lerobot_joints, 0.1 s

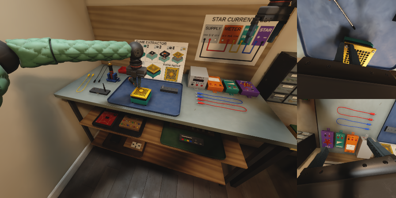R joints -14 122 23 96 121 -92 17, 672 -586 1146, 0 0 -100, 0 100 0, 110. L joints 103 26 -101 99 100 -84 -134, 768 -9 881, 0 0 -100, -42 -91 0, 15. Torso joints 488. Camera 147 -13 1260, 78 -8 -62, -11 -99 0
{"right_j1.pos": -13.7, "right_j2.pos": 122.0, "right_j3.pos": 22.5, "right_j4.pos": 95.6, "right_j5.pos": 121.3, "right_j6.pos": -92.3, "right_j7.pos": 16.5, "right_grip.pos": 100, "left_j1.pos": 103.0, "left_j2.pos": 26.4, "left_j3.pos": -100.6, "left_j4.pos": 98.8, "left_j5.pos": 100.4, "left_j6.pos": -83.5, "left_j7.pos": -134.2, "left_grip.pos": 13, "t1.pos": 488.3}

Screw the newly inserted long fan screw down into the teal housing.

{"right_j1.pos": -13.7, "right_j2.pos": 121.9, "right_j3.pos": 22.5, "right_j4.pos": 95.7, "right_j5.pos": 121.2, "right_j6.pos": -92.2, "right_j7.pos": 16.6, "right_grip.pos": 100, "left_j1.pos": 104.0, "left_j2.pos": 26.2, "left_j3.pos": -102.0, "left_j4.pos": 98.7, "left_j5.pos": 101.3, "left_j6.pos": -82.5, "left_j7.pos": -106.5, "left_grip.pos": 13, "t1.pos": 489.8}
